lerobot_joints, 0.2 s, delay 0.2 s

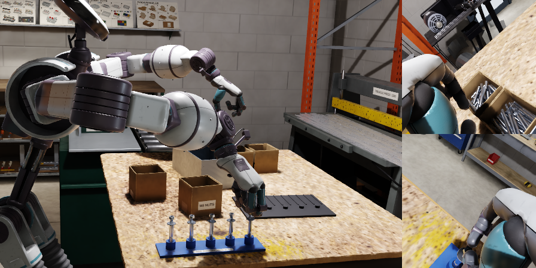R joints 131 64 -121 124 56 -87 126, 638 -354 94, 10 9 -99, 51 -86 -3, 0, tips 24 43 133, 27 70 135, 8 56 79. L joints 130 84 -100 122 73 -68 41, 616 423 222, 0 0 -100, -100 0 0, 8, tips 24 -38 133, 26 -79 136, 9 -54 93. Torso joints 498. Base. Camera 481 -1726 615, 1 98 -21, 100 0 4
{"right_j1.pos": 130.9, "right_j2.pos": 63.7, "right_j3.pos": -121.1, "right_j4.pos": 124.1, "right_j5.pos": 56.3, "right_j6.pos": -87.1, "right_j7.pos": 125.7, "right_grip.pos": 0, "right_thumb_x.pos": 24.4, "right_thumb_y.pos": 42.9, "right_thumb_z.pos": 133.1, "right_index_x.pos": 27.3, "right_index_y.pos": 70.2, "right_index_z.pos": 134.9, "right_middle_x.pos": 8.4, "right_middle_y.pos": 56.0, "right_middle_z.pos": 78.8, "left_j1.pos": 129.6, "left_j2.pos": 84.3, "left_j3.pos": -99.8, "left_j4.pos": 121.9, "left_j5.pos": 73.0, "left_j6.pos": -67.7, "left_j7.pos": 41.1, "left_grip.pos": 7, "left_thumb_x.pos": 24.2, "left_thumb_y.pos": -38.1, "left_thumb_z.pos": 133.5, "left_index_x.pos": 26.0, "left_index_y.pos": -78.6, "left_index_z.pos": 135.9, "left_middle_x.pos": 8.9, "left_middle_y.pos": -53.8, "left_middle_z.pos": 92.5, "t1.pos": 498.3, "forward.pos": 0.0, "left.pos": 0.0, "turn_left.pos": 0.0}

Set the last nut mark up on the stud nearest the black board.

{"right_j1.pos": 128.5, "right_j2.pos": 59.7, "right_j3.pos": -118.5, "right_j4.pos": 121.4, "right_j5.pos": 62.2, "right_j6.pos": -95.8, "right_j7.pos": 140.5, "right_grip.pos": 0, "right_thumb_x.pos": 24.9, "right_thumb_y.pos": 46.8, "right_thumb_z.pos": 131.4, "right_index_x.pos": 28.1, "right_index_y.pos": 66.2, "right_index_z.pos": 132.7, "right_middle_x.pos": 8.4, "right_middle_y.pos": 55.7, "right_middle_z.pos": 78.8, "left_j1.pos": 129.7, "left_j2.pos": 84.3, "left_j3.pos": -99.8, "left_j4.pos": 122.0, "left_j5.pos": 73.0, "left_j6.pos": -67.8, "left_j7.pos": 41.2, "left_grip.pos": 6, "left_thumb_x.pos": 24.3, "left_thumb_y.pos": -37.9, "left_thumb_z.pos": 133.5, "left_index_x.pos": 26.0, "left_index_y.pos": -78.6, "left_index_z.pos": 135.9, "left_middle_x.pos": 8.9, "left_middle_y.pos": -53.9, "left_middle_z.pos": 92.1, "t1.pos": 498.3, "forward.pos": 0.0, "left.pos": 0.0, "turn_left.pos": 0.0}
